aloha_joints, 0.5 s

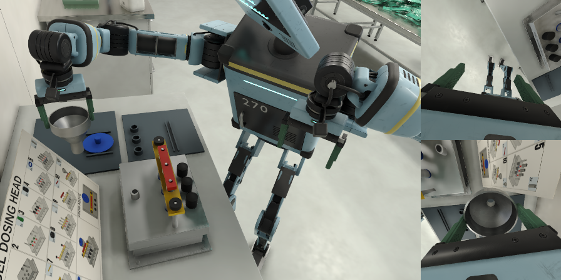R joints 125 56 -79 79 92 -108 -31, 553 -416 1062, 1 1 -100, 82 -57 0, 103. L joints 143 45 -82 122 121 -102 81, 361 175 1122, -1 0 -100, 0 -100 0, 110. Torso joints 404. Base. Camera 964 227 1612, -67 -34 -65, -51 85 8
[2.504, 0.782, -1.436, 2.123, 2.111, -1.777, 1.422, 1.00, 2.184, 0.971, -1.372, 1.381, 1.598, -1.883, -0.546, 0.94, 0.404, 0.000, 0.000, 0.000]

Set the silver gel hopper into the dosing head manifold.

[2.506, 0.784, -1.434, 2.124, 2.113, -1.778, 1.423, 1.00, 2.226, 0.788, -1.433, 1.509, 1.692, -1.828, -0.223, 0.85, 0.403, 0.000, 0.000, 0.000]
